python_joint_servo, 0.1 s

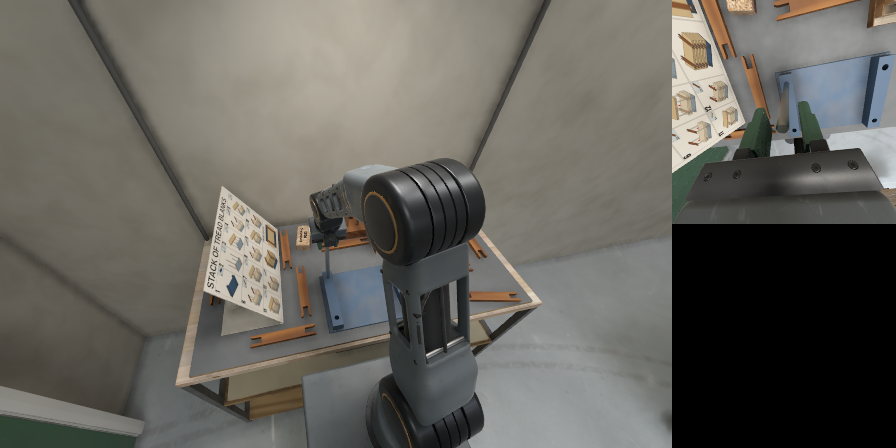R joints -11 19 115 -4 34 14, 500 79 247, 23 0 -97, 1 -100 0, 36. Torso joints 588. Base. Head -12 46. Camera 19 150 817, 68 -14 -72, -20 -98 0
arm.servo_j([-0.195, 0.333, 2.000, -0.077, 0.586, 0.250])
arm.gripper.move(0.036)
torso.move(0.588)
base.move(0.000, 0.000, 0.000)
head.move(-0.203, 0.798)

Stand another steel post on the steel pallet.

arm.servo_j([-0.165, 0.304, 1.922, -0.056, 0.692, 0.199])
